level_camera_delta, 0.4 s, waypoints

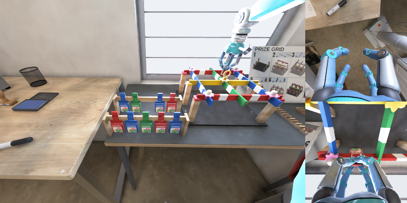R 398 219 580, 0 100 2, -70 -1 71, 6, tips 0 -7 122, 8 0 122, 0 12 122, -12 0 122. L -393 58 11, 0 100 0, 82 0 58, 48, tips 0 31 123, 31 0 123, 0 -31 123, -31 0 123. Base. Head -32 38. Camera 1140, 0 62 79, 100 0 0

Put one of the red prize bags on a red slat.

R499502500501501498494t500513491i479499485m500481489r519499488 L500500501501501500499t500500500i500500501m500500500r500500500 B500500499
